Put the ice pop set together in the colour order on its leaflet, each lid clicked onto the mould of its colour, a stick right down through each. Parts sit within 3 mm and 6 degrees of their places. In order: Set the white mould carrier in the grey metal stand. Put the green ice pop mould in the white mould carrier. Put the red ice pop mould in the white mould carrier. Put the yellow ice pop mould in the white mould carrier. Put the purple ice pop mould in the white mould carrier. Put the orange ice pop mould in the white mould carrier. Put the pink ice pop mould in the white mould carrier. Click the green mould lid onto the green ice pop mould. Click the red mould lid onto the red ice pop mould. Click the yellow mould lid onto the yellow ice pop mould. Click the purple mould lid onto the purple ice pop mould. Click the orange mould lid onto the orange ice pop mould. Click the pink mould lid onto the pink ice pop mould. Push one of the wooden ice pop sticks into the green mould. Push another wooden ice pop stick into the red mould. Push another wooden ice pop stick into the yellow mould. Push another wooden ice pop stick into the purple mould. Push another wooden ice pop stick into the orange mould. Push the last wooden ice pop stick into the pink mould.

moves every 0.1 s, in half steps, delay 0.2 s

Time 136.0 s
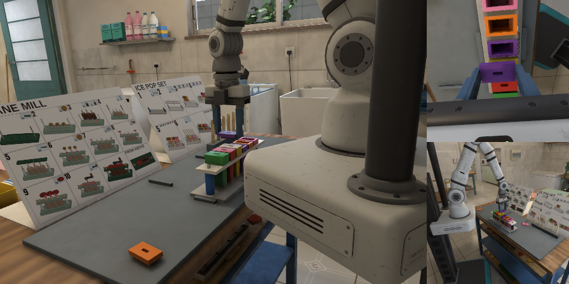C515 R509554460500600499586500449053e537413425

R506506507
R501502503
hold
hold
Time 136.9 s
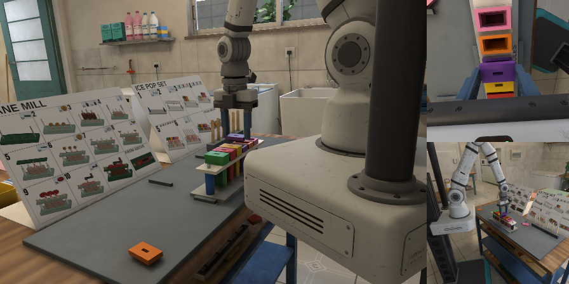C515 R513558463500600500585500448053e537415430

R500518500
R501516498
R500518500
hold
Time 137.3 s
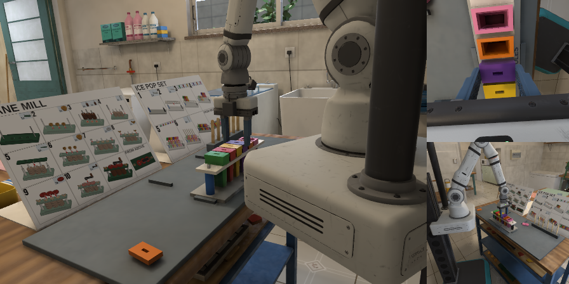C515 R513562464500600500585500448053e535418434

hold
R500510500
R500502500498500499515
hold
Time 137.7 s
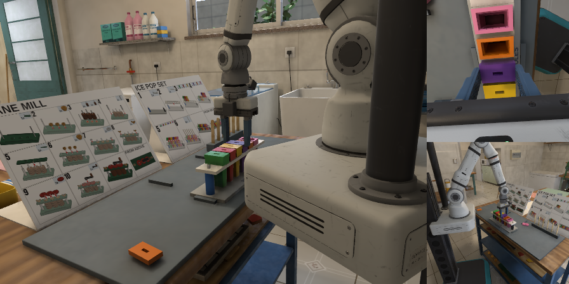C515 R513562464500600500585500448053e535418434

hold
R501498498
hold
hold
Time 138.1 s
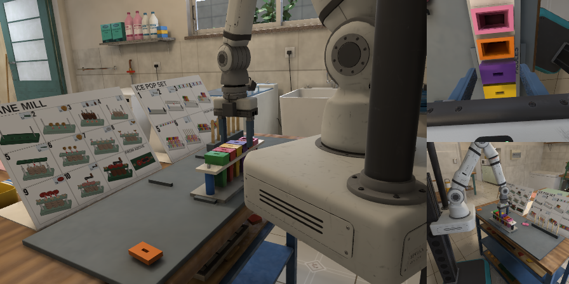C515 R513562464500600500585499448068e535418434

hold
R497486497
R494472489
R481464462500502500500
